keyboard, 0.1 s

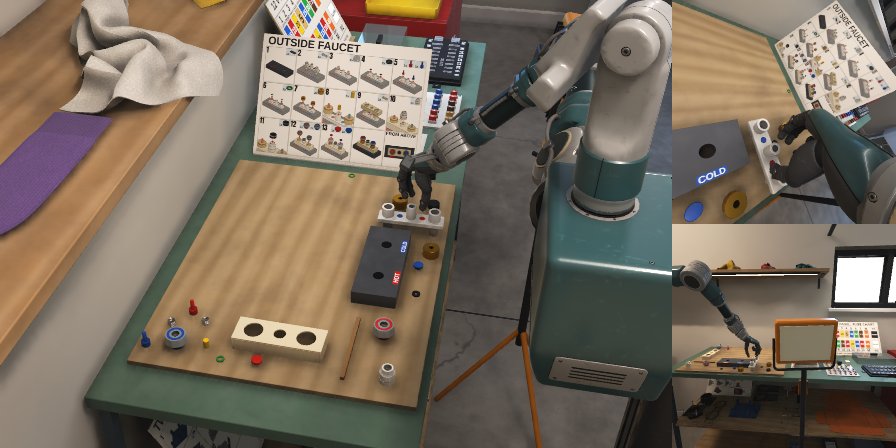R 169 1045 1468, 1 100 1, -49 0 87, 38, tips 15 20 124, 24 73 125, 6 73 125, -10 40 66, -22 39 60. Base. Camera 1152, 0 60 80, 100 0 0

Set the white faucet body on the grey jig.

> a1 f7 w2
